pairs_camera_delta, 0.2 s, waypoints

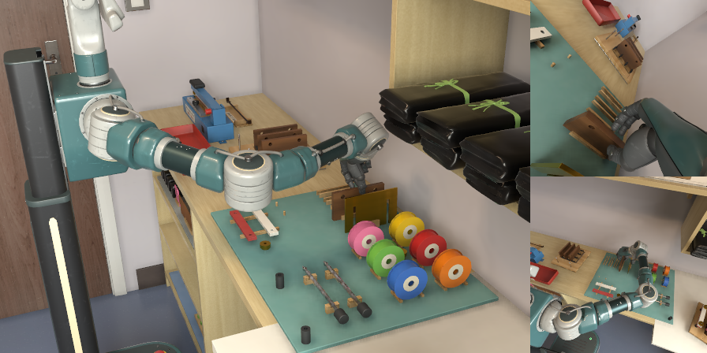R 231 24 1670, 27 81 52, -34 -42 84, 22, tips 15 28 124, 23 65 125, 6 65 125, -10 40 66, -21 39 59. Base. Camera 833, -4 -90 -43

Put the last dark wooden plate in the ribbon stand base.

position x=+0 y=+7 z=+4 rotation rx=+0.0 ry=+0.0 rz=-0.1 grip=+1 thumb thumb_x=+0 thumb_y=+1 thumb_z=+0 index index_x=+0 index_y=+0 index_z=+0 middle middle_x=+0 middle_y=-1 middle_z=+0 ring ring_x=+0 ring_y=+0 ring_z=+0 little little_x=+0 little_y=+0 little_z=+0 | base forward=+0 left=+0 turn_left=+0.0
